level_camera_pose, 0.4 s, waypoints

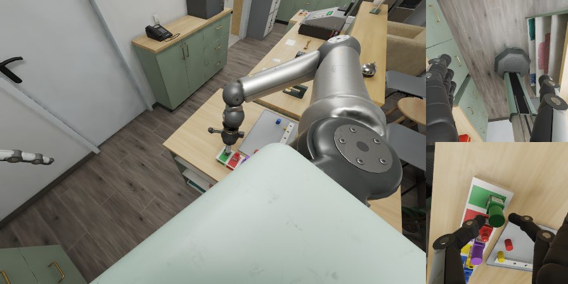R 75 603 367, 1 100 8, 13 -8 99, 34, tips 0 -27 145, 23 103 129, 0 25 147, -23 103 129. L -481 324 108, 0 100 0, 79 0 62, 126, tips 0 76 145, 23 -74 147, 0 -74 147, -23 -74 147. Base. Head -38 57. Camera 1578, 0 84 54, 100 0 0
R519651342501600508513492599034t500500500i500500500m500500500r500500500 L380581277500600500579500562126t500500500i500500500m500500500r500500500 B500500500 E500500

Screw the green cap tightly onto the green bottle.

hold
